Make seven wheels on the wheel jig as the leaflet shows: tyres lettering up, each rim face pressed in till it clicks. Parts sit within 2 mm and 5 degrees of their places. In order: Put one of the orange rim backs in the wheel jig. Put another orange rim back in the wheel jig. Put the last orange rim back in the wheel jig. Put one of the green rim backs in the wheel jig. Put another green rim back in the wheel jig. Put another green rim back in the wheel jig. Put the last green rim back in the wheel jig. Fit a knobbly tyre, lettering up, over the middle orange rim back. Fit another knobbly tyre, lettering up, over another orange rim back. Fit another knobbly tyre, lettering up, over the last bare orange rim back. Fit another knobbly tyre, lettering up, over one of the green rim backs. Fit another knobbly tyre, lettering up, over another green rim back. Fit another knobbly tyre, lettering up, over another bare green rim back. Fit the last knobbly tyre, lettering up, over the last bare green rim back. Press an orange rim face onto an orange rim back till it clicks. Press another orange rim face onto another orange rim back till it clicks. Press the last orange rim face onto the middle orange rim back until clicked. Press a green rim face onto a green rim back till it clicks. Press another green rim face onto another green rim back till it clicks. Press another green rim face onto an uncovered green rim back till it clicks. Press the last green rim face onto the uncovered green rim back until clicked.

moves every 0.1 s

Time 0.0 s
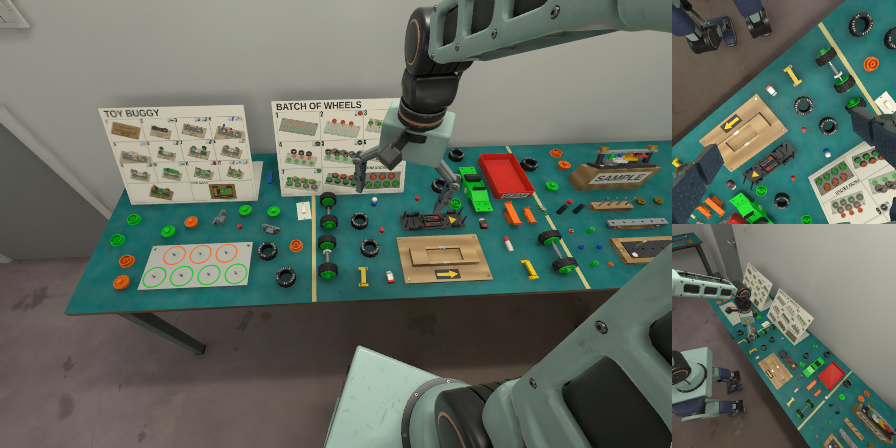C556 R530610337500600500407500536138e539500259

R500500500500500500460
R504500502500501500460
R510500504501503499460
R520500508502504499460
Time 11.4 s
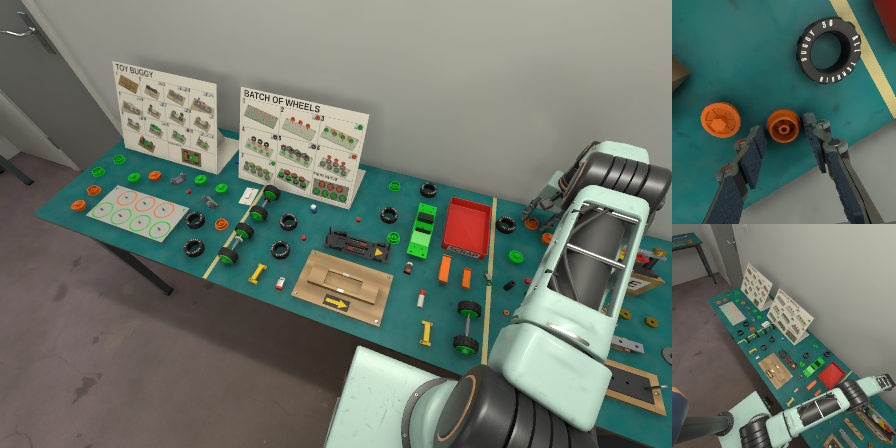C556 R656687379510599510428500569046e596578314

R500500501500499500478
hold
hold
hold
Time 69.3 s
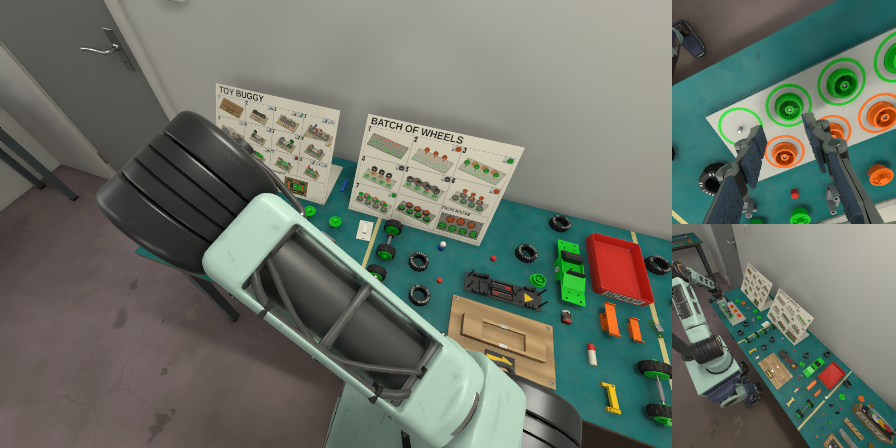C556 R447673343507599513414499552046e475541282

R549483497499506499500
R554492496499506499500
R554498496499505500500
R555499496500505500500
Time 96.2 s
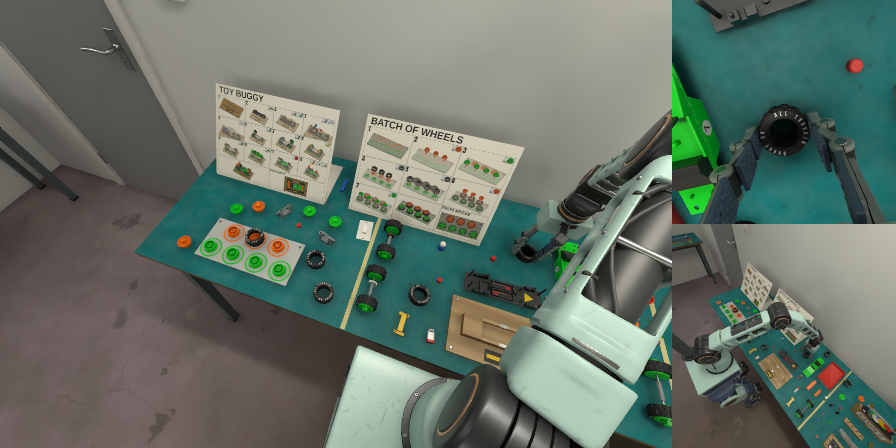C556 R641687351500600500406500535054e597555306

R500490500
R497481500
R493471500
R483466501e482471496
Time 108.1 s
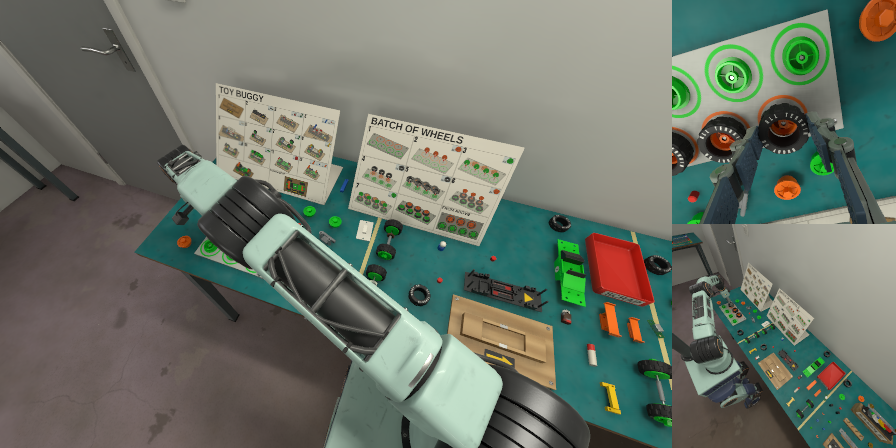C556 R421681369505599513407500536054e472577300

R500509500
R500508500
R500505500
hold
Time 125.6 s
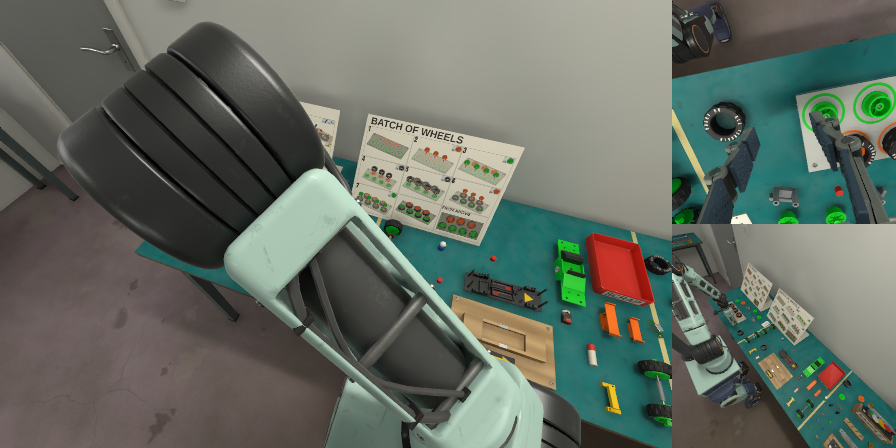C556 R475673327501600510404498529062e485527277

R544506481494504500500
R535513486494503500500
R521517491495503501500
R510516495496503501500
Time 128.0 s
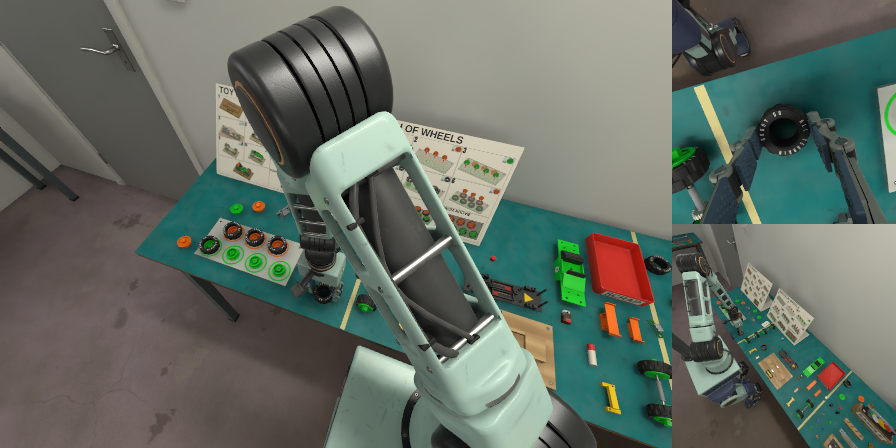C556 R493687321500600500407500536055e496532296

R500499500
R500494500
R499488500
R491483503
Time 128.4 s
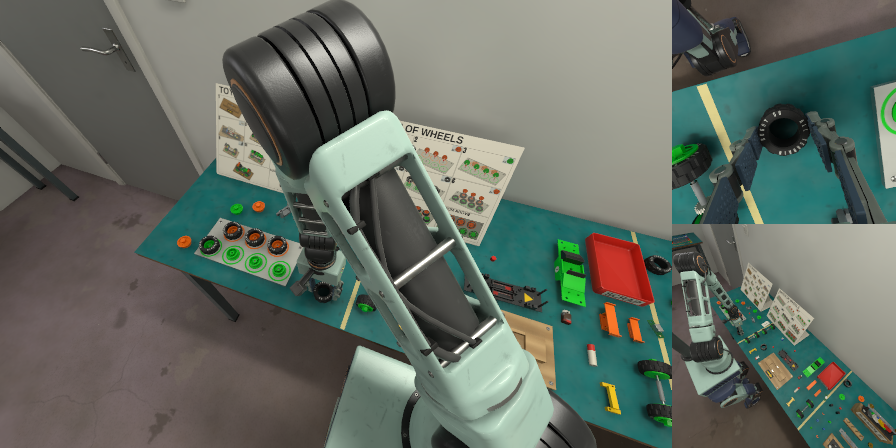C556 R493684321500600500407500536054e496530294

R482481508
R470484514
R461490518
R457495520
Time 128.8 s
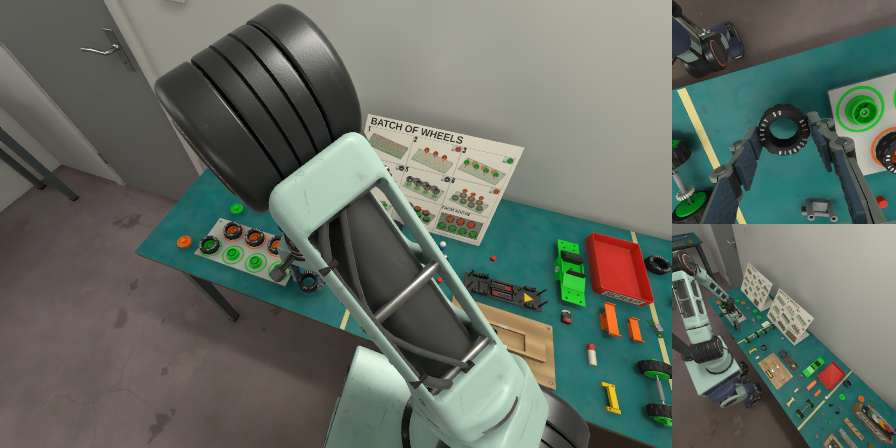C556 R480677326500600500407500536054e488530286

R457498519
R457499520
R457500520e480521497
R457500520e481522498
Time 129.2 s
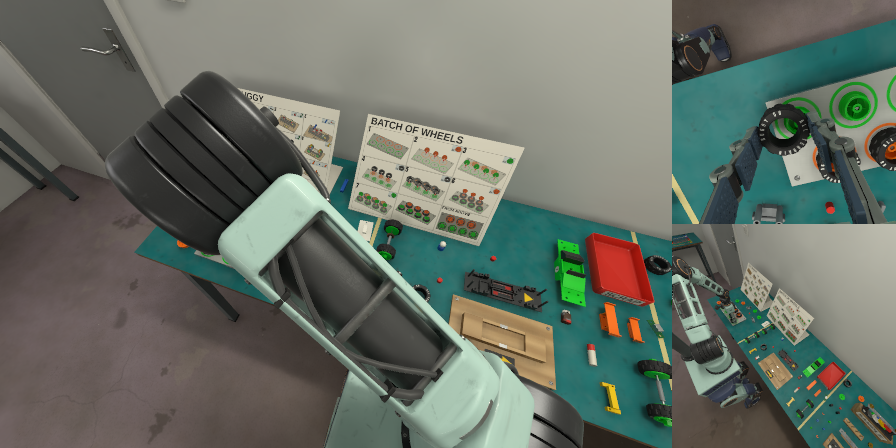C556 R462677335501600500407501536054e478538283

R457501519500499501500e483524501
R464502517
R470503513
R480503509
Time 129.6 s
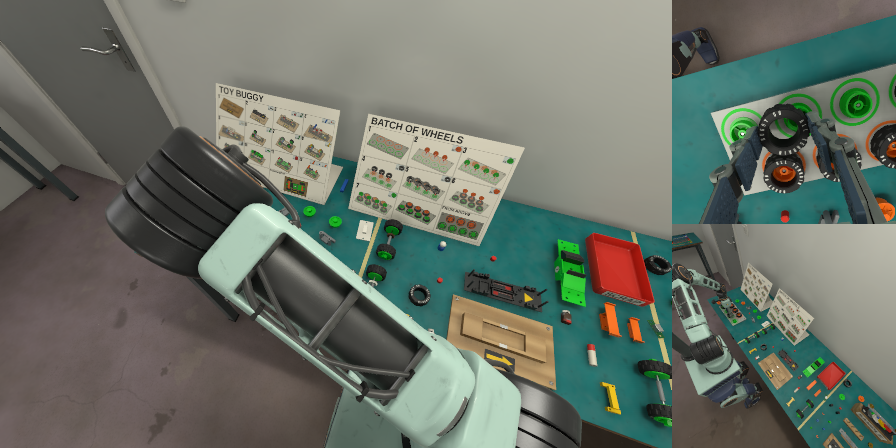C556 R445678342501600500406501535054e472548284

R488503506
R495502503
hold
R500500500
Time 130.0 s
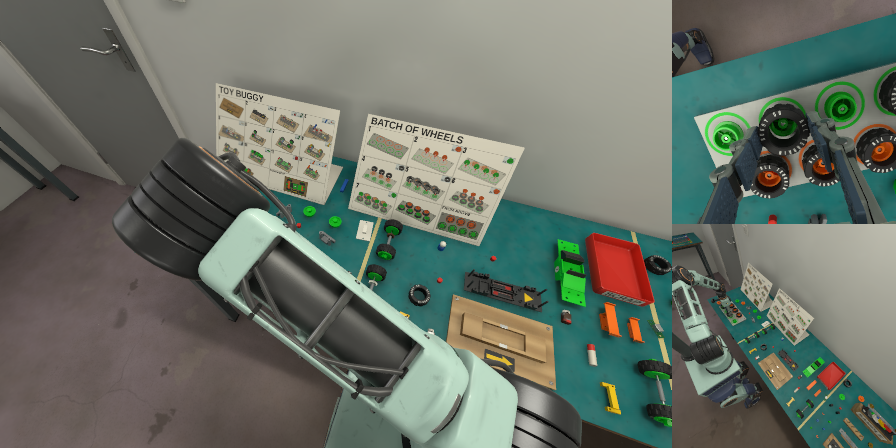C556 R442679344500600500406500535054e471550285

hold
R500501500
R501503501
R501505501
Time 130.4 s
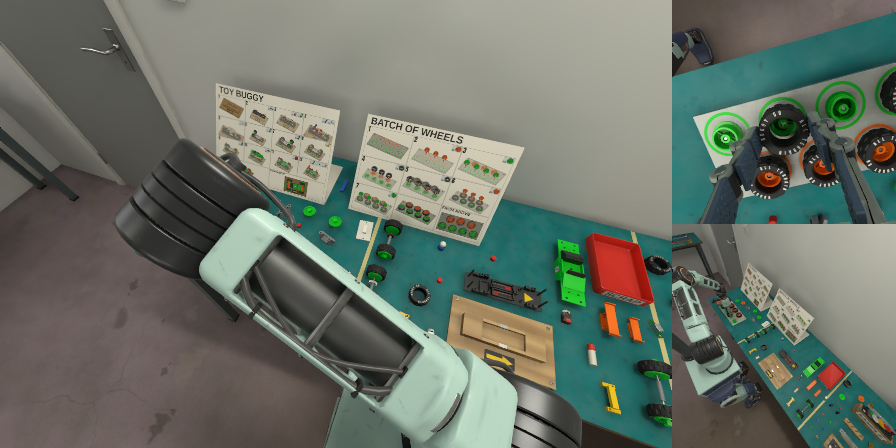C556 R442680344500600500406500535054e471550285

R501507501
R500509500
R500509500
R500508500
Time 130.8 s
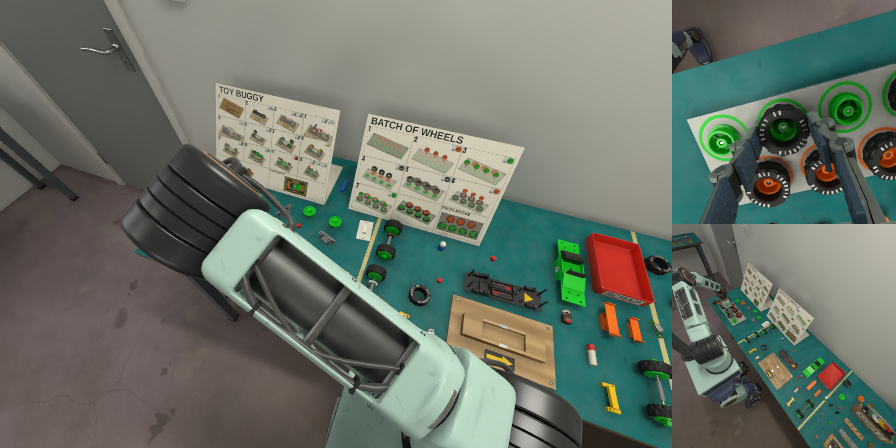C556 R443683344500600500406500535054e470553286

R500505500
hold
hold
R500501500500500500510
R500501500500500500508
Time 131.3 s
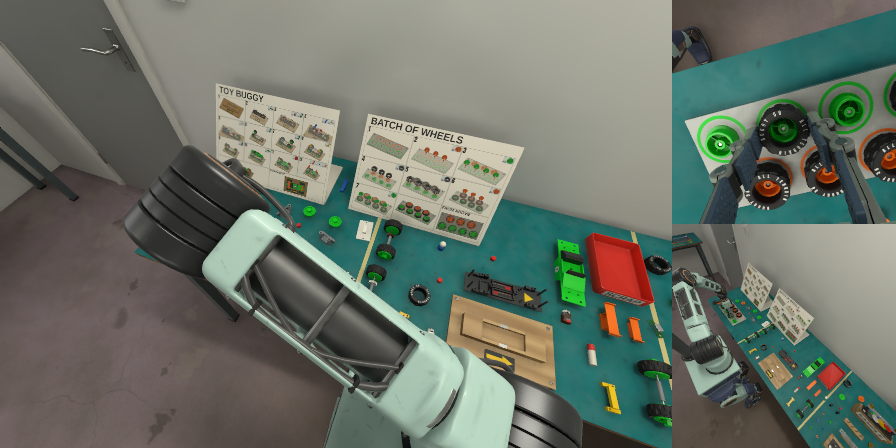C556 R442684344500600500406499535057e470553287

hold
hold
R500497500
R500491500
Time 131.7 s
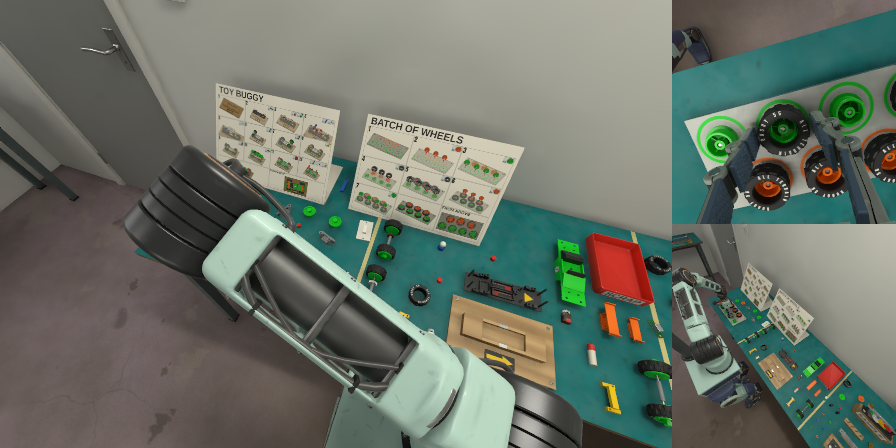C556 R442684344500600500406500535063e470553286

R503482499
R507473498
R518472496
R532475493
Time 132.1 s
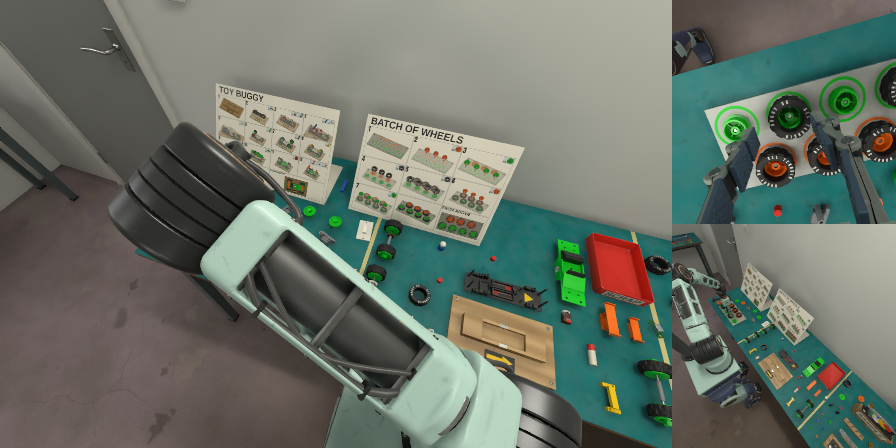C556 R446674343499600501406499535063e474544284

R543483490
R548491489e518475497
R550498489
R549500489
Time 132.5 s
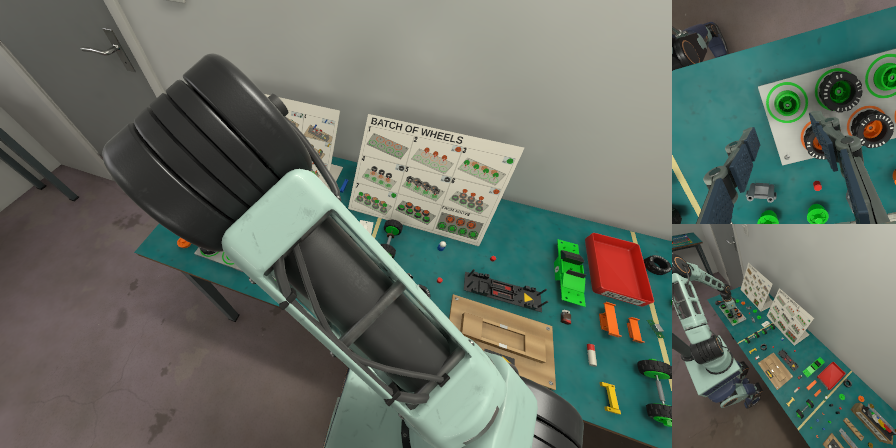C556 R466669339499600501406499535063e483533283

R549500488499501499500
R549500489
R549501489
R550501489
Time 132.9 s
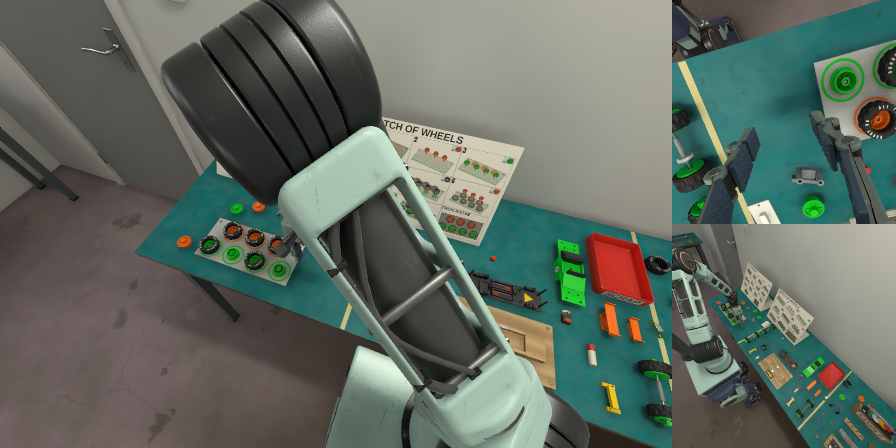C556 R488669334500600500407499536063e493525286

R550500489
R549500489
R550500488
R549500489
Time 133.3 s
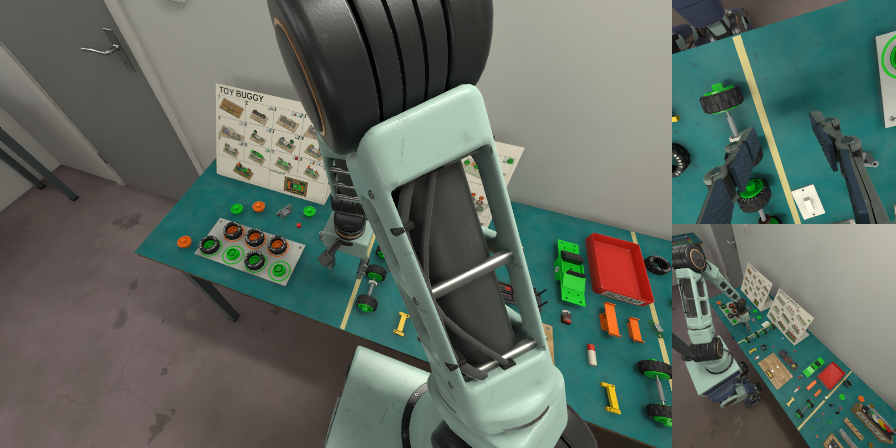C556 R510669328500600500407500536063e507520290

R549500489
R549500489
R550501489e532495507
R550501489e534496507
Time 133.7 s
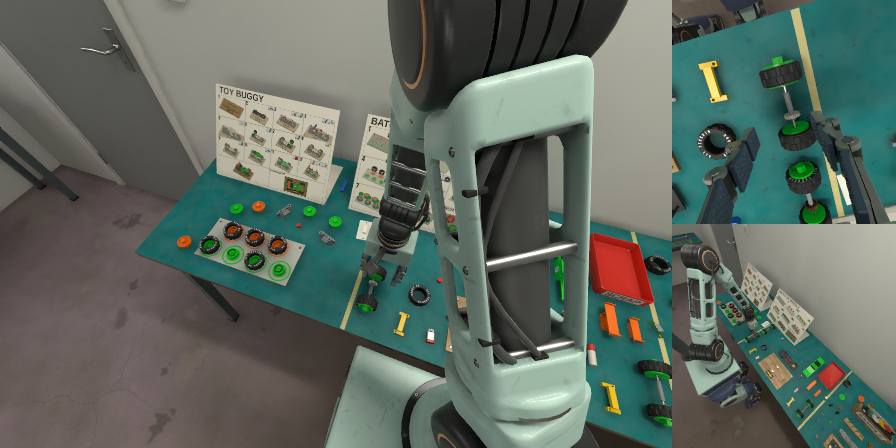C556 R531669323500600500407500536063e522516294

R549504489e536499509
R549509489501500499500e540503512
R543515491
R531521493
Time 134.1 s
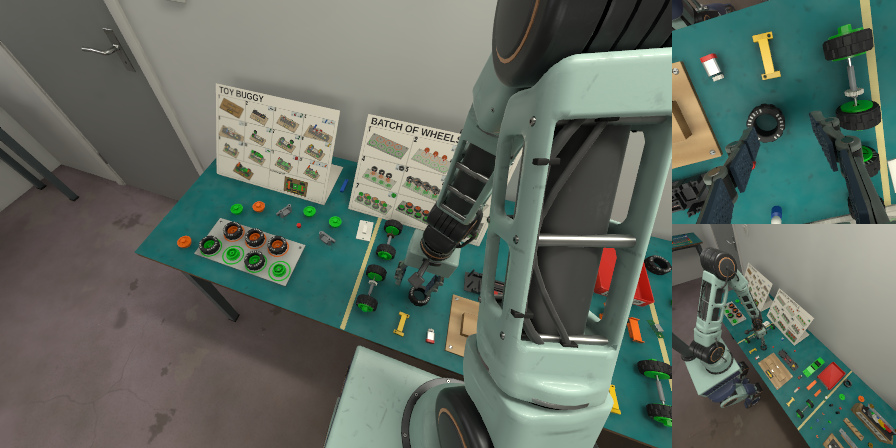C556 R551673319500600500407500536063e540518299

R519521495
R509516497
R502510499500501500500
hold
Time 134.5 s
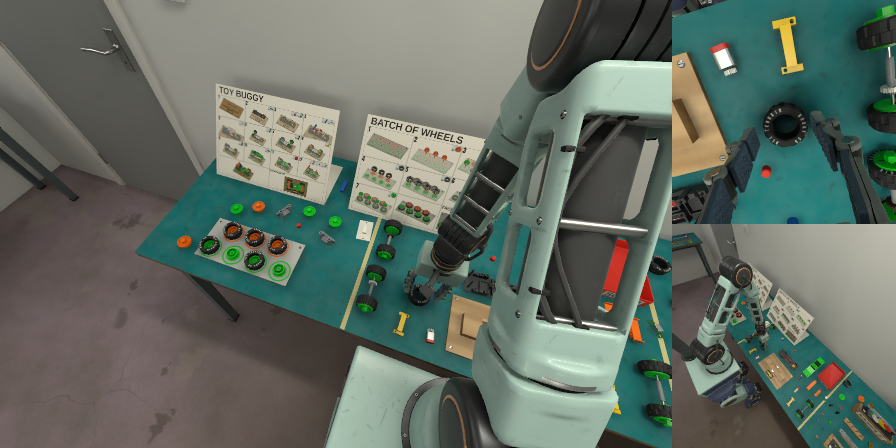C556 R556680317500600500407500536063e550523304

hold
hold
hold
R501504502500499500503
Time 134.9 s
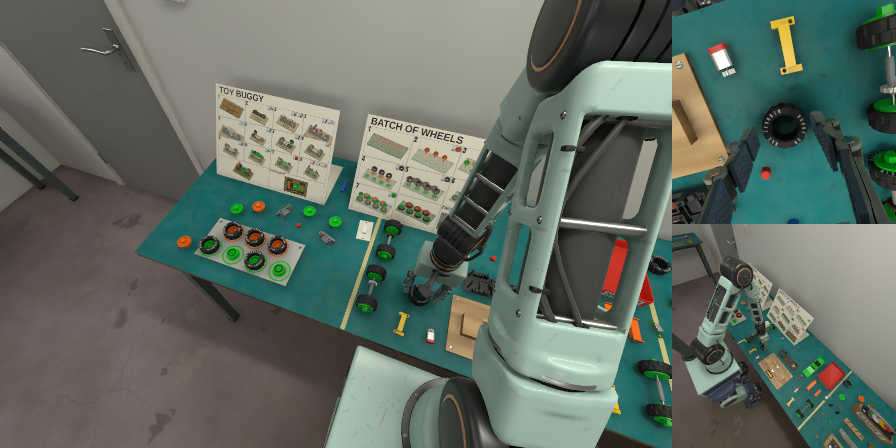C556 R556680317500600500407500536063e550523304

R502509503
R502514502
R501515501
R500510500
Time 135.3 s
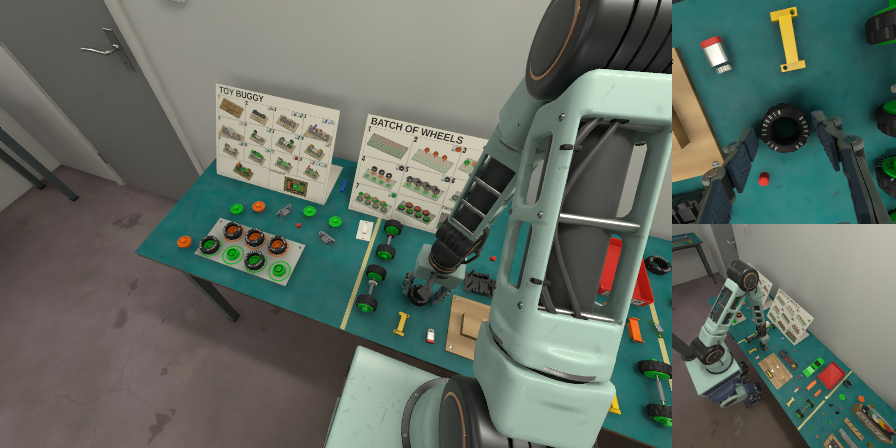C556 R557686318500600500407500536066e554528308

hold
hold
R500500500
R500500500500500500480
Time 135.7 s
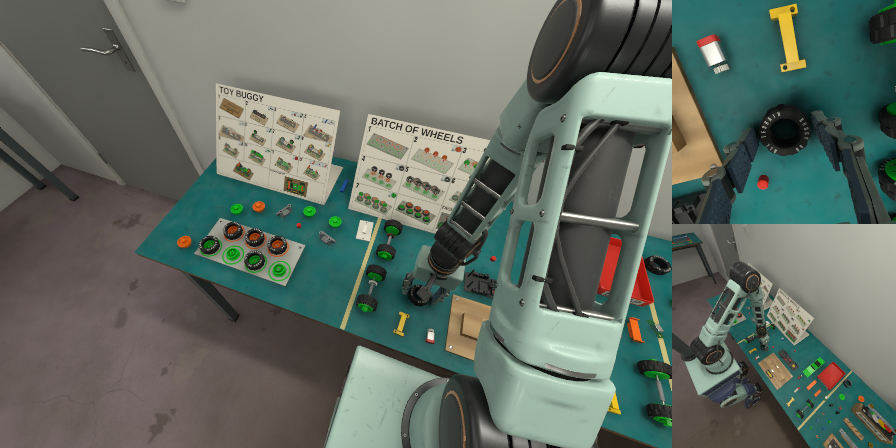C556 R557686318500600500407500536066e555529309

hold
R500500500
hold
hold
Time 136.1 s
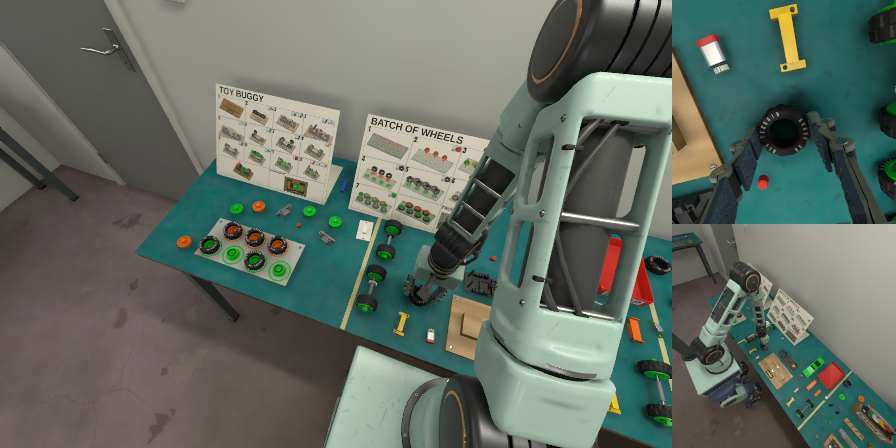C556 R557686318500600500407500536055e555529309

hold
R500499500
R500494500
R499486500
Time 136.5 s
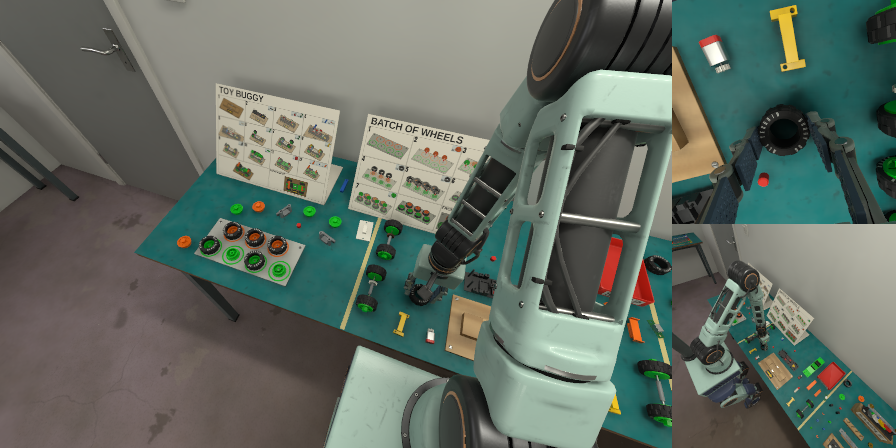C556 R557684318500600500407500536054e554528308

R495476501
R489468502
R476467505
R463471509
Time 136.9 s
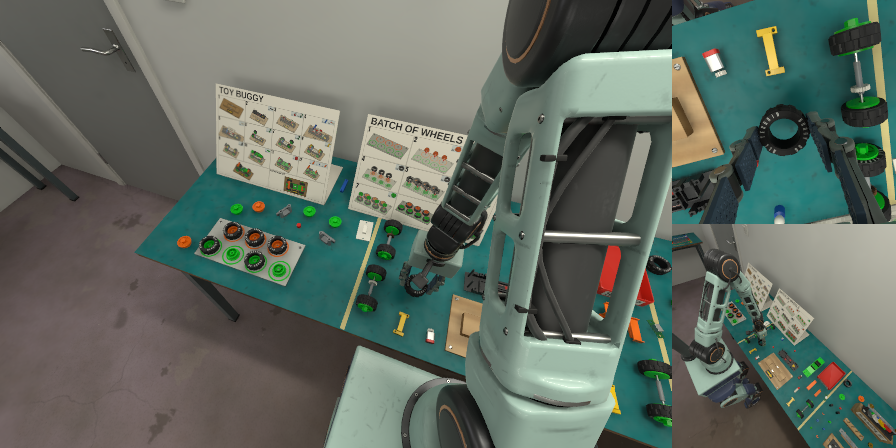C556 R550671320500600500407500536054e540518299

R453482511
R448491512
R447497513
R446499513e460507491
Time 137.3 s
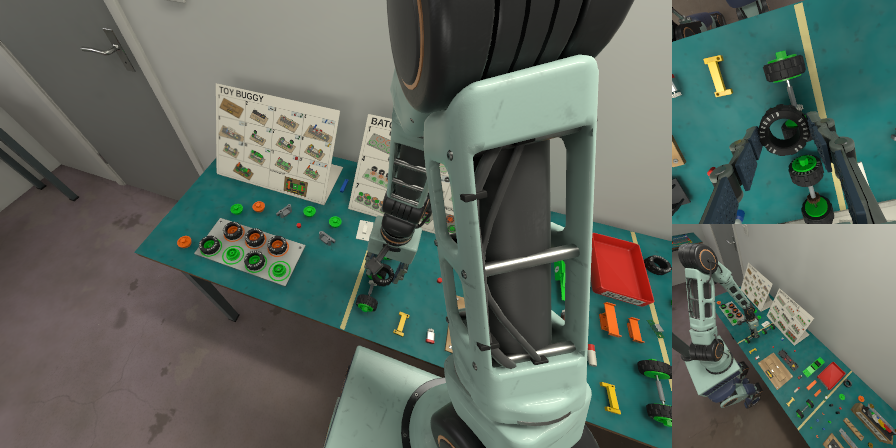C556 R527667326501600500407501536054e520516292

R447500512e462508491
R447500512
R447500512500500501500
R446500513
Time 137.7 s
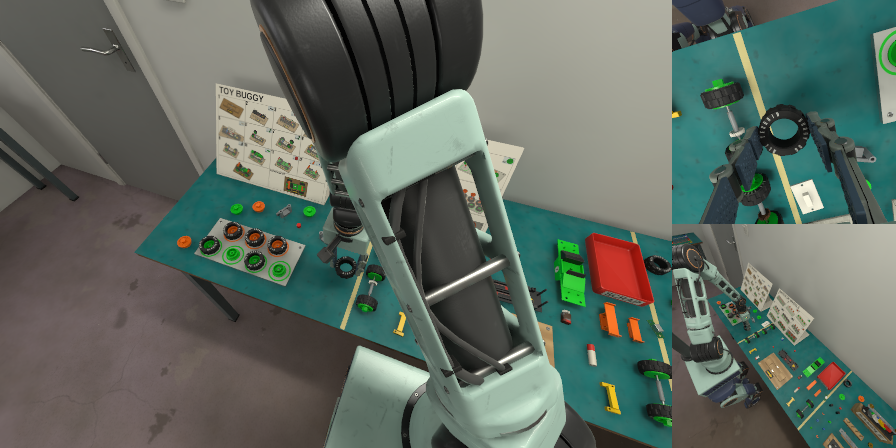C556 R504668331501600500407501536054e503520288

R447499513
R448499513
R448500512
R448500512e473518492
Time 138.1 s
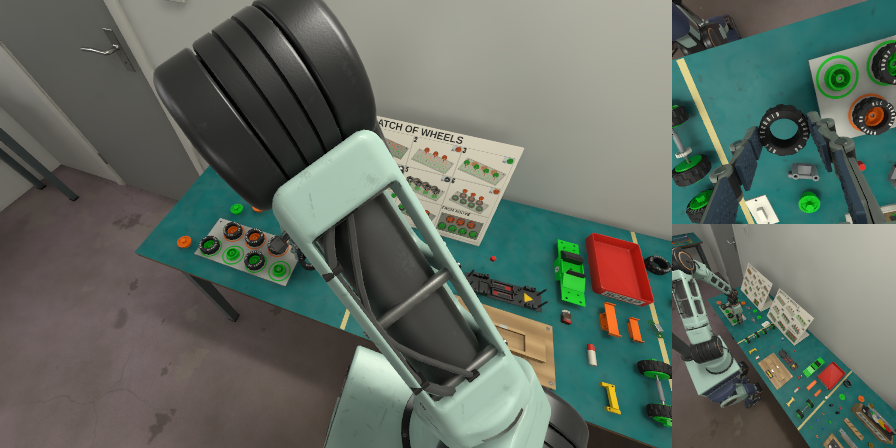C556 R481667337500600500407500536054e491526285

R448499512
R448499513500500500500
R448500513
R448500513
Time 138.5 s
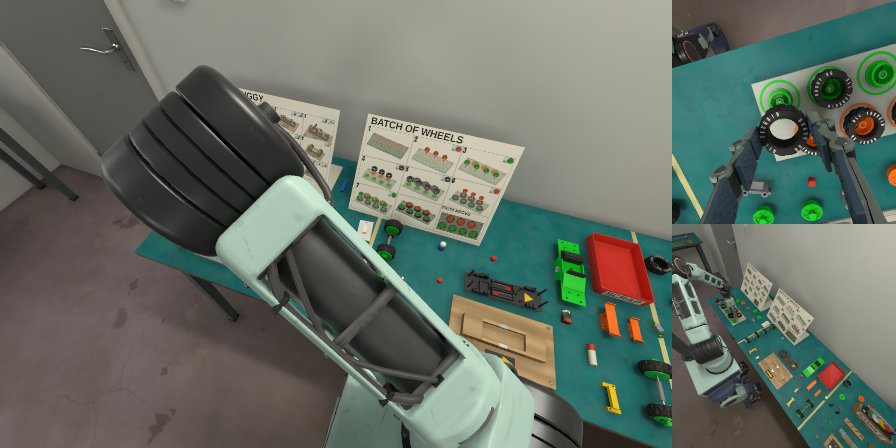C556 R458667342501600500407501536054e480535282

R447500513
R448501513
R448505512
R450510512e482537507
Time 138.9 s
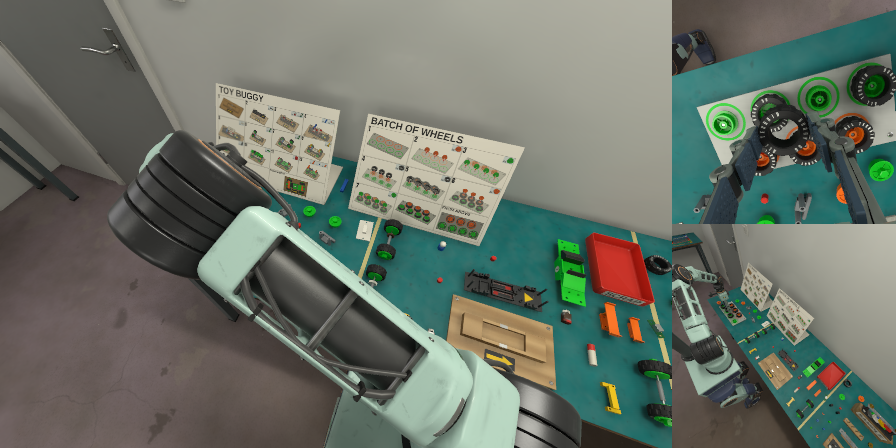C556 R435669348501600500407501536054e472548284

R461517510e485537508
R473522507
R486520504
R495514502
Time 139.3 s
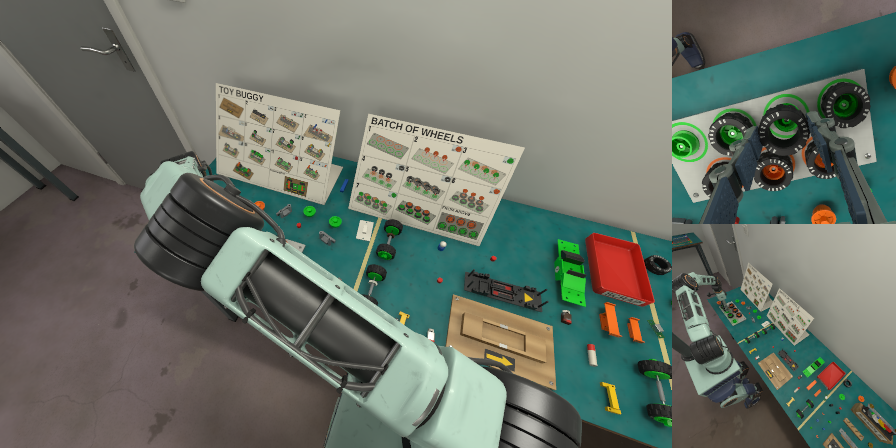C556 R425677350501600500407501536054e467562287

R499507501
hold
hold
R500504500
R499508500
